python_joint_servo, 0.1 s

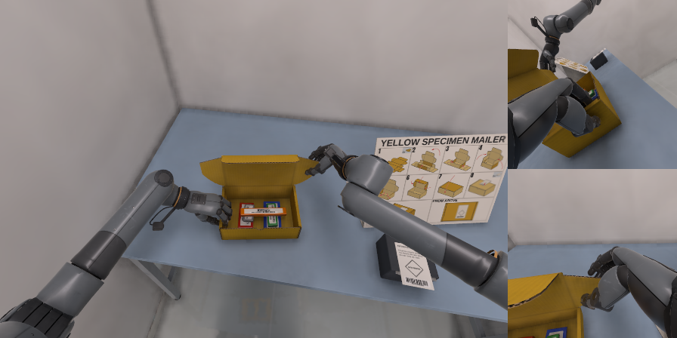R joints 16 54 -43 109 14 -42 101, 605 -175 968, 25 56 -79, 91 -42 0, 39, tips 17 19 124, 26 74 124, 6 75 125, -15 75 121. L joints 13 28 -22 88 86 -71 -78, 483 100 840, 0 -34 -94, 0 94 -34, 4, tips 17 -36 123, 24 -56 125, 6 -56 125, -14 -58 120. Torso joints 768. Base. Head 0 50. Camera 126 0 1519, 64 0 -77, 0 -100 0
right.servo_j([0.285, 0.946, -0.748, 1.905, 0.244, -0.726, 1.769])
right.gripper.move(0.039)
right.move_thumb(0.017, 0.019, 0.124)
right.move_index(0.026, 0.074, 0.124)
right.move_middle(0.006, 0.075, 0.125)
right.move_ring(-0.015, 0.075, 0.121)
left.servo_j([0.229, 0.497, -0.389, 1.537, 1.506, -1.243, -1.358])
left.gripper.move(0.004)
left.move_thumb(0.017, -0.036, 0.123)
left.move_index(0.024, -0.056, 0.125)
left.move_middle(0.006, -0.056, 0.125)
left.move_ring(-0.014, -0.058, 0.120)
torso.move(0.768)
base.move(0.000, 0.000, 0.000)
head.move(0.001, 0.872)

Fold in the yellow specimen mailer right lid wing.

right.servo_j([0.286, 0.946, -0.748, 1.904, 0.245, -0.726, 1.769])
right.gripper.move(0.033)
right.move_thumb(0.017, 0.024, 0.124)
right.move_index(0.026, 0.071, 0.125)
right.move_middle(0.006, 0.071, 0.125)
right.move_ring(-0.015, 0.072, 0.121)
left.servo_j([0.230, 0.495, -0.389, 1.529, 1.508, -1.243, -1.363])
left.gripper.move(0.000)
left.move_thumb(0.021, -0.060, 0.113)
left.move_index(0.023, -0.040, 0.118)
left.move_middle(0.006, -0.047, 0.121)
left.move_ring(-0.014, -0.057, 0.120)
